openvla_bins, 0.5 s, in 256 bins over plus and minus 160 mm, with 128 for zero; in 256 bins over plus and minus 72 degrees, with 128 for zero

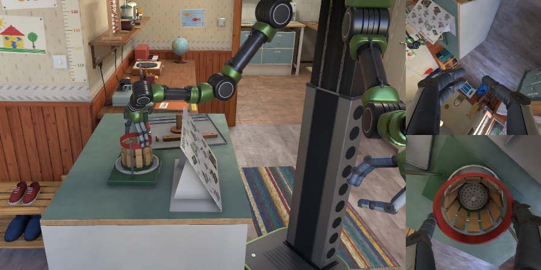R -288 16 1580, -2 91 40, 65 32 -69, 126, tips 0 -75 145, 12 73 146, -12 73 146. L 322 114 749, -68 43 59, 12 86 -50, 30, tips 0 24 145, 12 -23 147, -12 -23 147. Base. Camera 790, 2 -92 -39

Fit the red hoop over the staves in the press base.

128 136 131 128 128 128 235 128 128 128 128 128 128 128 128 128 128 128 128 128 128 128 60 128 128 128 128 128 128 128 128 128 128 128 128
